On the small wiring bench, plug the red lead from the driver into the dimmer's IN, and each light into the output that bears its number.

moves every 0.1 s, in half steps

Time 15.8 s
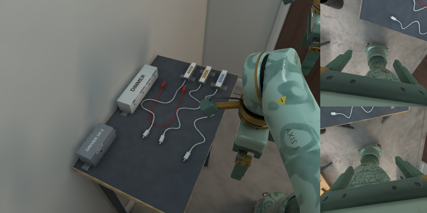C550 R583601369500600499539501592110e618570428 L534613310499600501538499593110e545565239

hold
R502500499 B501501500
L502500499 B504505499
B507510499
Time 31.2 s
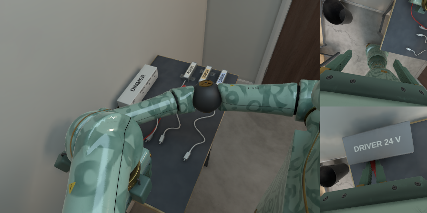C550 R438678349471595514543500590012e522626363 L477613285499600501542499591110e483565214

R502496499
R503496498
hold
hold
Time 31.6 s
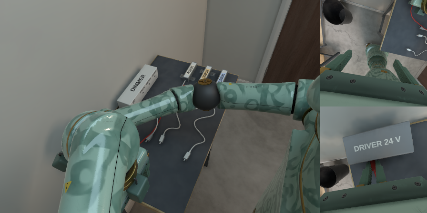C550 R438678349469594515543500590012e523627365 L476613286500600501542499591110e483565214

hold
R502498499
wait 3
R502498499
hold
hold
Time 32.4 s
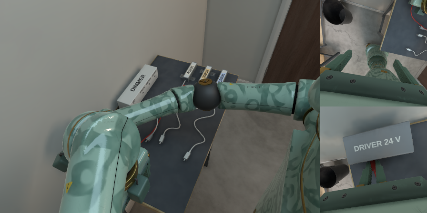C550 R438678349469594515543500590012e523627365 L476613286500600501542499591110e483565214

hold
R502498499500500500519
hold
hold
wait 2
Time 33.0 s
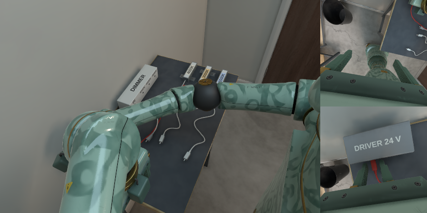C550 R438678349469594515543500590031e523627365 L476613286500600501542499591110e483565214

R503492500
R509480498
R519464505500504500500
R529448515500510500500
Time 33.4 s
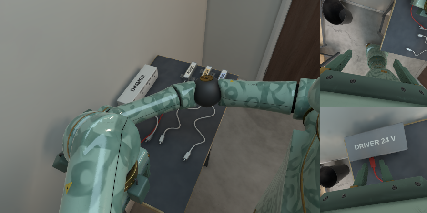C550 R441673350469594515545500589031e524626368 L476613286500600501542499591110e483565214

R547442532499520498500
R566444553499530498500
R578450572499538498500
R582462581499542498500
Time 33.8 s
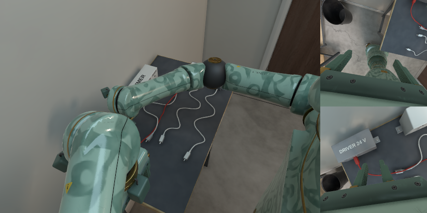C550 R454662361473594521564501577031e530621382 L476613286500600501542499591110e483565214

R581472586499544498500
R584480590499544498500
R584486590500546497500
R584492590500546497500
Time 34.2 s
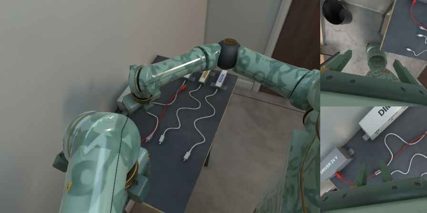C550 R471658380481594529585501553031e543616397 L476613286500600501542499591110e483565214

R582494591499548498500
R582498591499548498500
R583500592499548498500
R583504592499546498500
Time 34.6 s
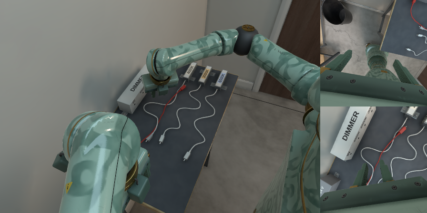C550 R488657399491594533598501522031e557612408 L476613286500600501542499591110e483565214

R582510591499546498500
R581516589500548497500
R577526584500548497500
R574540580499546498500
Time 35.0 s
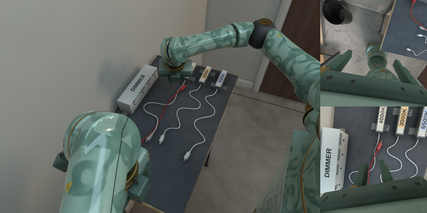C550 R505662417504594533599500487031e572611415 L476613286500600501542499591110e483565214

R561554567500540500500
R544562547500530500500
R525556526500518500500
R511540511500510500500
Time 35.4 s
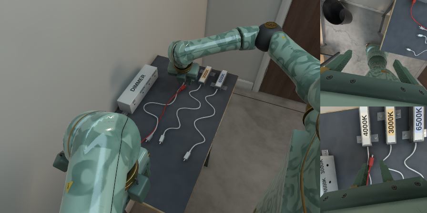C550 R514674426511594532595500468031e579615416 L476613286500600501542499591110e483565214

R504522502
hold
hold
hold
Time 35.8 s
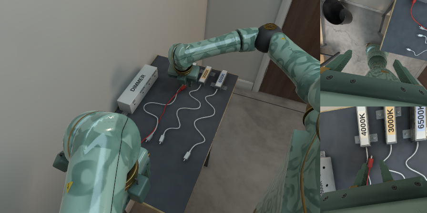C550 R514676426511594532595500468031e579617416 L476613286500600501542499591110e483565214

R496500501500508500500
R492502503500520500500
R489506509502530499500
R486510508502534499500
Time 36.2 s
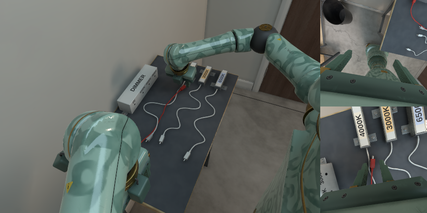C550 R512677428516594530588500453031e576617416 L476613286500600501542499591110e483565214

R491520504500524500500
R498530501
R502528499
R500518500
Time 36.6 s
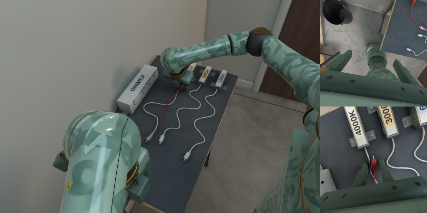C550 R511682428519594529584500446031e572619414 L476613286500600501542499591110e483565214

R500508500
hold
R502498499
hold
R502498499500500500469
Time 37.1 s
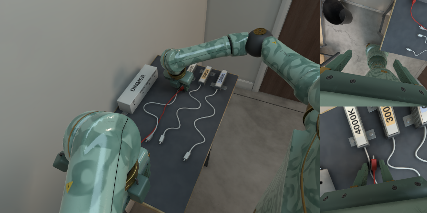C550 R511683428518594529585500447031e572619414 L476613286500600501542499591110e483565214

hold
hold
R500500500
hold
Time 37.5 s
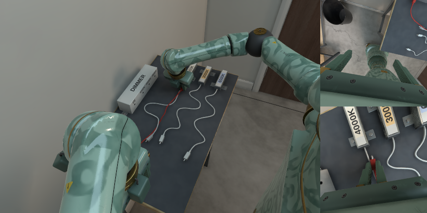C550 R511683428519594529584500446012e572619414 L476613286500600501542499591110e483565214

hold
hold
R502496499
R499488498500496500500
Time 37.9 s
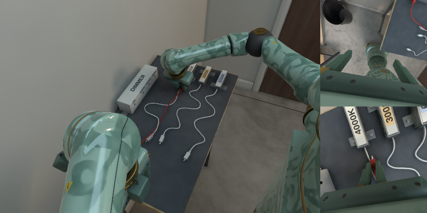C550 R511683428518594529585500447012e572619414 L476613286500600501542499591110e483565214

R496478495500488500500
R486468485501472502500
R476462475500458500500
R462462464500446500500
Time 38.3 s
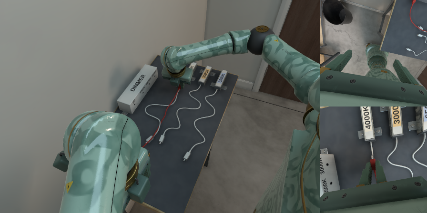C550 R507676424511594532595500468012e573617415 L476613286500600501542499591110e483565214

R452470454498436501500
R447480447498432501500
R446486443497430500500
R445488441497430500500e477518490
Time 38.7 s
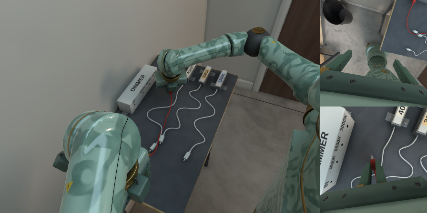C550 R496672413495595532598500518012e569618413 L476613286500600501542499591110e483565214

R444492440497432500500
R442496441499430498500
R442500444500430500500
R440504448498432501500
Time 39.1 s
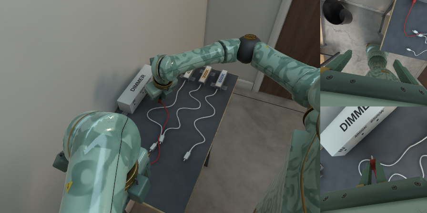C550 R483672401481595524577499564012e563622410 L476613286500600501542499591110e483565214

R440506455497436500500
R444510467499444498500
R453516481500454500500
R467516493501468502500
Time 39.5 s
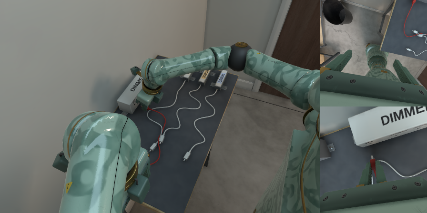C550 R472675395475596514548500588012e556626406 L476613286500600501542499591110e483565214

R480512500501482502500
R492506503
R497502502
hold
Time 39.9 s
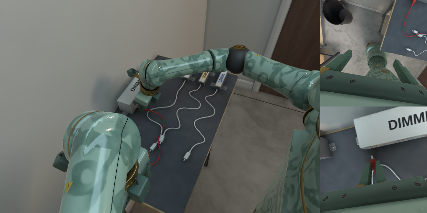C550 R470676395474596513543500590012e554627405 L476613286500600501542499591110e483565214

hold
R502500506
R500502513500500503500
R493502518501502504500
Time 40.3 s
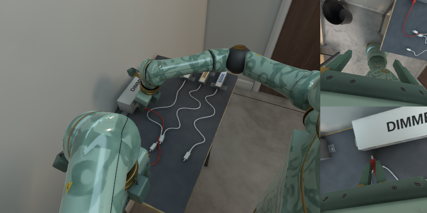C550 R470677397473595513543500590012e555628405 L476613286500600501542499591110e483565214

R486502518
R479500516
R477498513
R479498511
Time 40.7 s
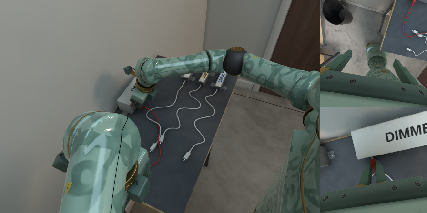C550 R466677400473595513544500590012e552628403 L476613286500600501542499591110e483565214

R482496509501500502500
R482496509
R482496509
hold
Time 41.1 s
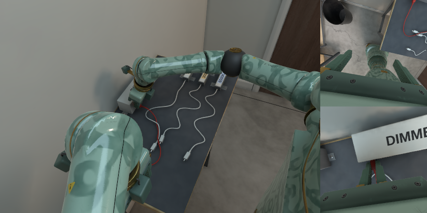C550 R464677401474596513544500590012e550628401 L476613286499600501542499591110e483565214

hold
hold
R497496502
R503496498
R505496496
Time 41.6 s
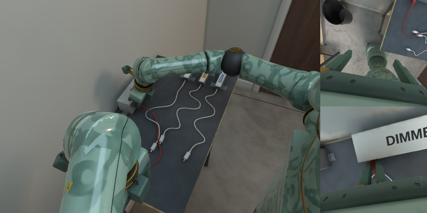C550 R464678401473595513544500590012e551628402 L476613286500600501542499591110e483565214

R505496496
hold
hold
R502498499
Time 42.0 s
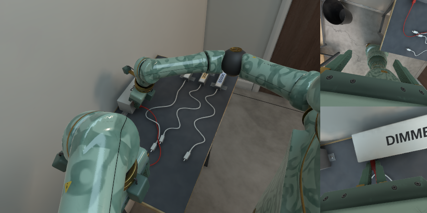C550 R464678401472595514544500590012e551628403 L476613286500600501542499591110e483565214

hold
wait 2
R502498499
hold
hold
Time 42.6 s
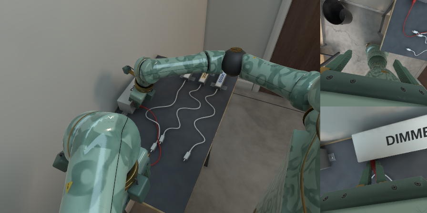C550 R464678401472595514544500590012e551628402 L476613286500600501542499591110e483565214

hold
R502498499500500500510
R502498499500500500509
hold
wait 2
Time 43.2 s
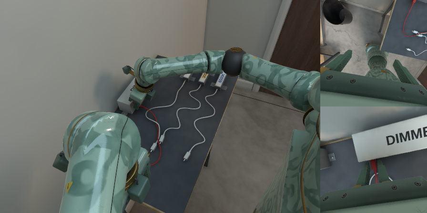C550 R464677401472595514544500590021e551628402 L476613286500600501542499591110e483565214

R504492499
R509482496
R515468486500492500500
R519454473500482500500
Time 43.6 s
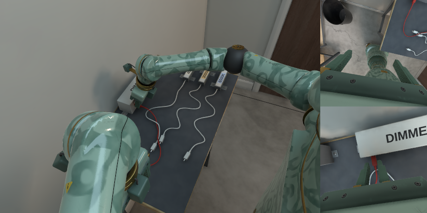C550 R466673399472595513540500591021e553627404 L476613286500600501542499591110e483565214

R523452455500466500500
R527458437501450502500
R527470427501438502500
R527484424500434500500
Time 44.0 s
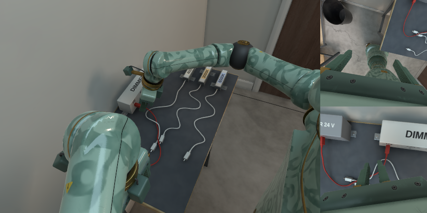C550 R471665386468595502504500600021e557625407 L476613286500600501542499591110e483565214

R523496422500432500500
R522502423498432501500
R522508423498432501500
R523510425500432503500
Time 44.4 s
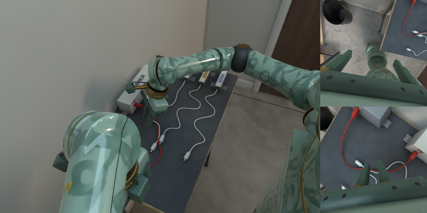C550 R476666370470594485456500590021e557628406 L476613286500600501542499591110e483565214

R522514427500432503500
R521518429500432500500
R520524437500438500500
R517530447498446501500
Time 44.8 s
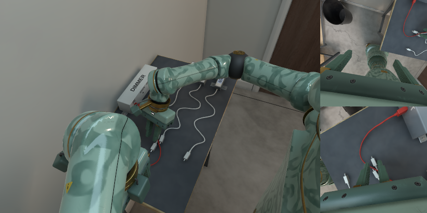C550 R480670355480594473420500559021e554632403 L476613286500600501542499591110e483565214

R512530466498462501500
R507526482500478500500
R505518494500490500500
hold
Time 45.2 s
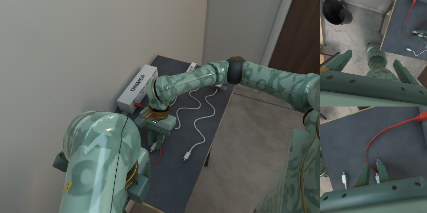C550 R481675352484594469411500546021e553636401 L476613286500600501542499591110e483565214

hold
R498500501
R494504505
R489508509
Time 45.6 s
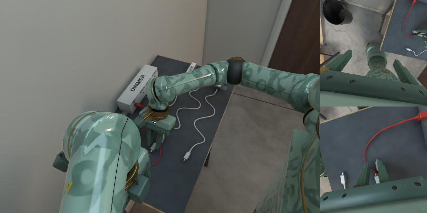C550 R481676353484594469412500547021e553637401 L476613286500600501542499591110e483565214

R489514509502502499500
R490522507
R494526505
R498526504
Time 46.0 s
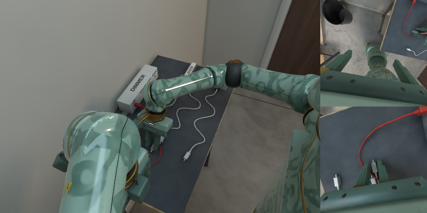C550 R479681354484594470412500547021e553639399 L476613286500600501542499591110e483565214

R502524506
R506518511
R506508511
R506502508
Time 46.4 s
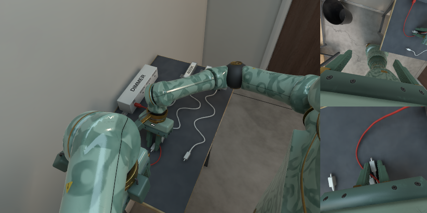C550 R480684356484594470412500547021e554641400 L476613286500600501542499591110e483565214

R504500505
hold
hold
hold
R502498499500500500479
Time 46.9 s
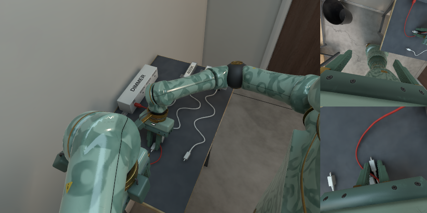C550 R480684356484594470412500547021e555641400 L476613286500600501542499591110e483565214

hold
hold
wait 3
R497490500500504500500
R493478500500512500500
